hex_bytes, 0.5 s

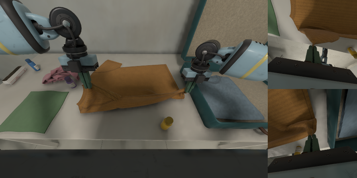R 296 387 299, 0 98 -22, 100 0 -1, 3. L -194 285 246, -1 96 -29, 100 1 1, 2. Base. Head 0 52. Camera 495, 0 78 62, 100 0 0

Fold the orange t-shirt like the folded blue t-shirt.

9637D78218087557FFF3AB567B37F47F8858806FFF800800800800800
